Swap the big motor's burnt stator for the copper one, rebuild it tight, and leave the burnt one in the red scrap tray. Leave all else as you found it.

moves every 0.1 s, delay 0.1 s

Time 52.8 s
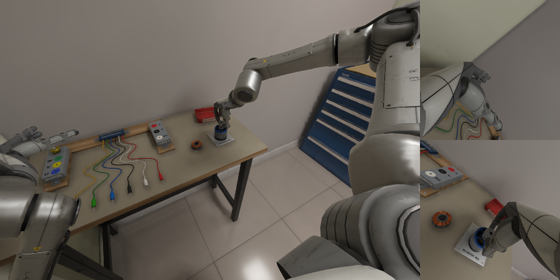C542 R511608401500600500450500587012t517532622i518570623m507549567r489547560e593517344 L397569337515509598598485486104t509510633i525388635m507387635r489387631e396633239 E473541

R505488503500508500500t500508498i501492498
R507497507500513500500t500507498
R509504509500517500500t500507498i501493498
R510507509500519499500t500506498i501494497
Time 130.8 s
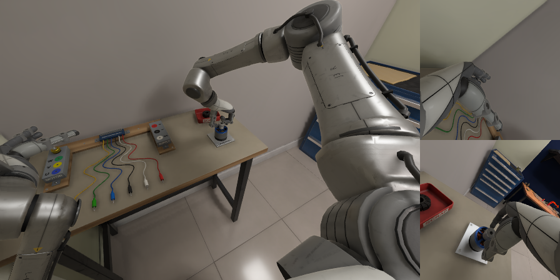C542 R511610401500600499589500545020t516526622i517576624m507547580r489543571e556519357 L397569337515508598598485486104t509510633i525388635m507387635r489387631e396633239 E473541

R501499499501451500500
R501499499500451501500e539493488
R501499499500450501500
R501498499500450501500
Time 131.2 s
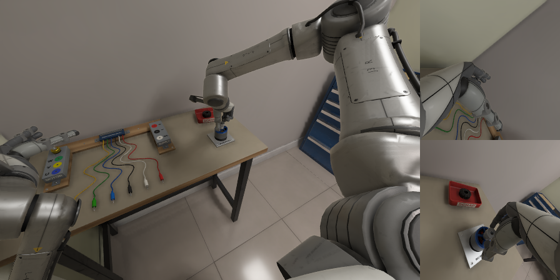C542 R511610401500600500533500594020t516526622i517576624m507547580r489543571e571515353 L397569337515509598598485486104t509510633i525388635m507387635r489387631e396633239 E473541

R501499499500451501500
R501499500500453501500t500501501i500498500
R501499500500464501500t500504501i500494500e521506491
R501499501500478501500
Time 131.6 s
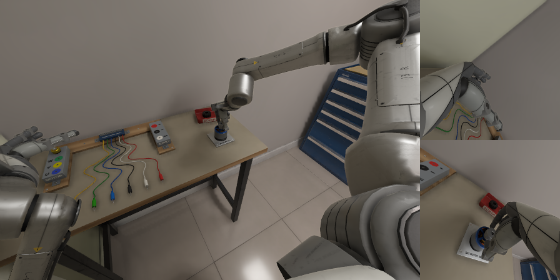C542 R511610401501600500462500593019t516526622i517575624m507547580r489543571e589517346 L397569338515509598598485486104t509510633i525388635m507387635r489387631e395633239 E473541

R499498501500490502500t501505500i501495500
R500498499499499501500t500502499i500498499
R500498498499507501500t500505498i501494497m500500497r500500498
R500499498500516500500t501509497i502490495r500500497
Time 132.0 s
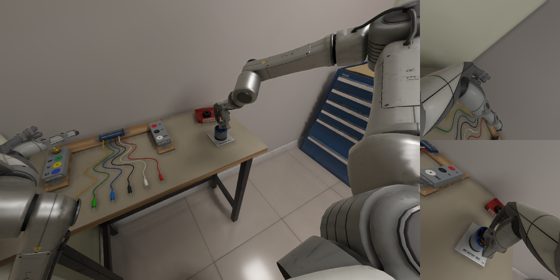C542 R511610401500600500451500587013t516530622i518572624m507547580r489543571e592517345 L397569338515509598598485486104t509510633i525388635m507387635r489387631e396633239 E473541

R500499498500531500500t500509497m500500496r500500497
R499498499500545500500t500508498i502490496m500500497r500500497
R499498499501550499500t500510498i501488496m500500497r500500497
R499498498501551499500t500510498m500500497r500500497e451496517
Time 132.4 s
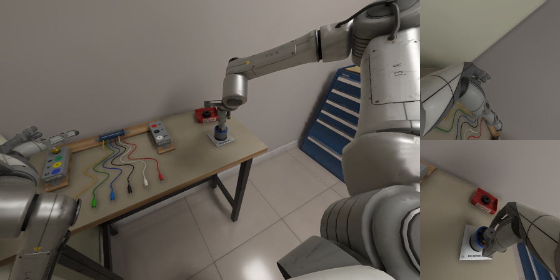C542 R511610401499600499501501600011t517532622i518570623m507547575r489544567e585515348 L397569338515509599598485486104t509510633i525388635m507387635r489387631e396633239 E473541

R499498498501551499500t501510497m500500497r500501497
R500498498500552498500t501509497i502490496m500500497r500501497
R500498498500552499500t500508498i501491497m500500497r500501497
R499498498500551499500t500506498i501492497m500500497
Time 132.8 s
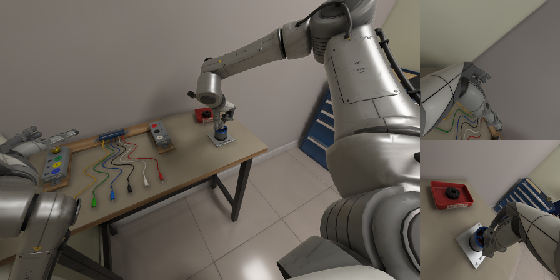C542 R511610401499600500570501571010t517532622i518570623m507547572r489544563e566515354 L397569337515509599598485487104t509510633i525388635m507387635r489387631e396633240 E473541

R499498498500550499500t500506498i501493497m500501497r500501498e462517511
R499499498500550499500t500505499i501494498
R499499498500550499500t500505499m500501499r499502499
R499498498500550500500t500505499m500501499
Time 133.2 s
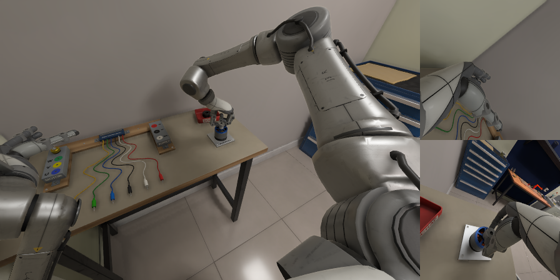C542 R511610401500600500599500512011t517532622i518570624m507548568r489545561e552522358 L397569337515509599598485487104t509510633i525388635m507387635r489387631e396633239 E473541

R500499499500550500500t500505499
R500499499500549500500t500504499i501494498
R499499498500549500500t500503499i501495498m500500501
R499499498501550500500t500503499r500499501
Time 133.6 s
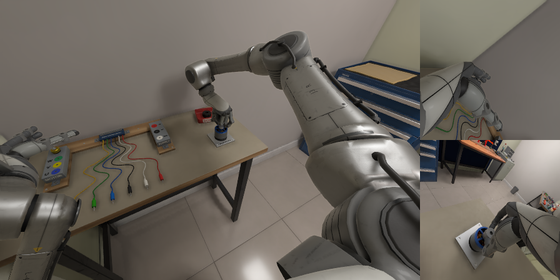C542 R511610401500600500580500440012t517532622i518570624m507549567r488547560e548533361 L397569337515509598598485486104t509510633i525388635m507387635r489387631e396633239 E473541

R499499499501550500500t500503499i500496498m500499502e510518502
R500499499500549501500t500504499i500495498r501499502
R500499499500550501500t500505499i500494498r501500500
R500499499500548500500t500504499i501495498
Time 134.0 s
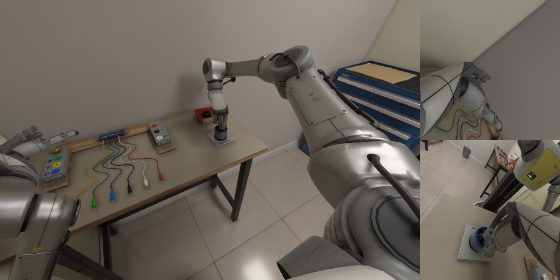C542 R511610401500600500506500400012t516531622i518570624m507548569r489546562e554540362 L397569337515509598598485486104t509510633i525388635m507387635r489387631e396633239 E473541

R499498498500536500500t500501500i500498500r499500499
R499498498500522501500t500499500i500501500r499500500
R499498499500511501500
Rt500499500i500502500
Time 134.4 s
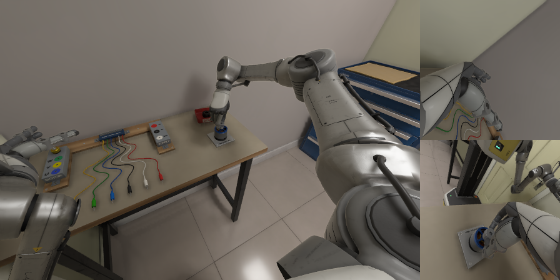C542 R511610401500600500460500408014t516530622i518571624m507548570r488546561e566542360 L397569337515509598598485486104t509510633i525388635m507387635r489387631e395633239 E473541

R500499498
Rt500497500i500503500
Rt499495500i499504500
Rt499496500m500500501r500500501
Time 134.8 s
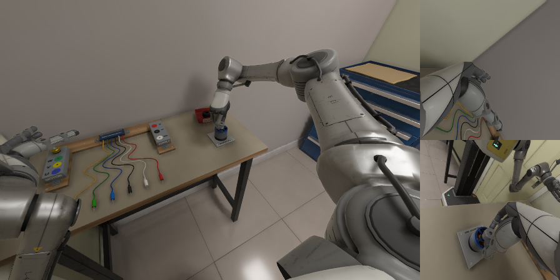C542 R511610401500600500459500409017t516528622i518574624m507548570r488546561e567542360 L397569337515509598598485486104t509510633i525388635m507387635r489387631e396633239 E473541

R500499498501498500500t500498500m500499505r501498505
R500499498501491500500m500500507r501498507
R500499498500481500500m500500507r500498507
R499499499500466499500m500500505r500499505
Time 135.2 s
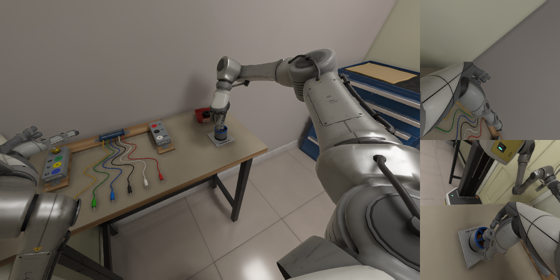C542 R511610401500600500468500405021t515525622i517576624m507547575r489544567e566542361 L397569337515509598598485486104t509510633i525388635m507387635r489387631e396633239 E473541

R499499499500454499500m500500503e458496504
R498498498500450499500m500500502
R499498497500450499500
R500498498500450499500
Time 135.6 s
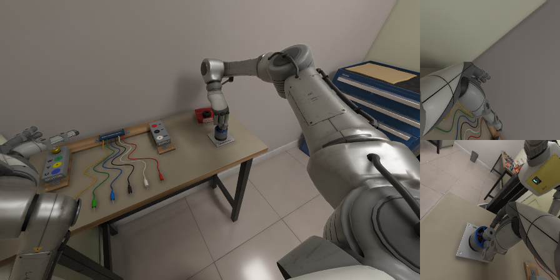C542 R511610401499600500534500406021t515525622i517576624m507547580r489543571e553540362 L397569337515509599598485486104t509510633i525388635m507387635r489387631e396633239 E473541

R501498498501449499500
R501498499501449499500
R500498499500449499500
R500498499500449499500e503476494
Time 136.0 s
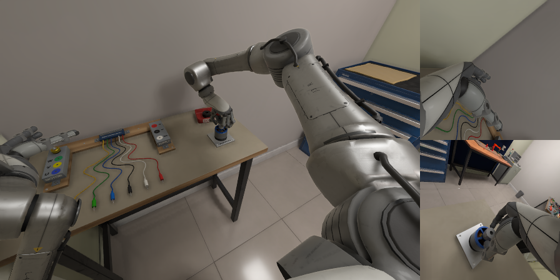C542 R511610401500600500590500456021t515525622i517576624m507547580r489543571e548532361 L397569337515509598598485486104t509510633i525388635m507387635r489387631e396633239 E473541

R501498498500449500500
R501498498500450500500
R501498499501451500500
R500498499501450500500
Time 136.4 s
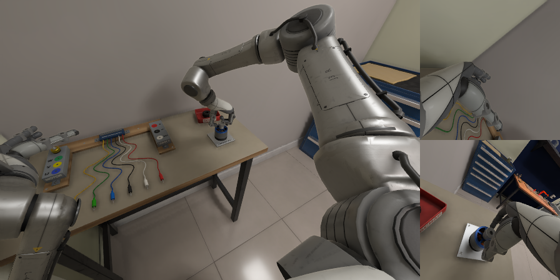C542 R511610401500600500595500531021t515525622i517576624m507547580r489543571e554521358 L397569337515508598598485486104t509510633i525388635m507387635r489387631e396633239 E473541

R500498499500450500500e530487491
R500499499500450500500
R501499499500451500500
R501499499500451501500e541498486
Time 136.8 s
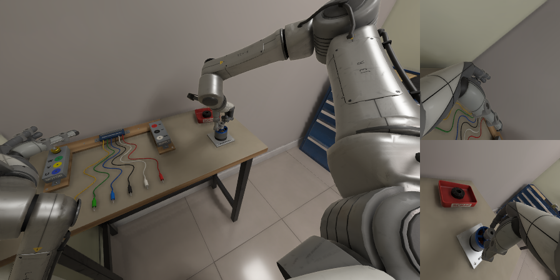C542 R511610401501600500555500584021t515525622i517576624m507547580r489543571e568515354 L397569337515508598598485486104t509510633i525388635m507387635r489387631e396633239 E473541

R500499500500450501500
R501499499500450501500
R501499499499455501500t500503500i500497500
R501498500500467502500t501505500i501495500
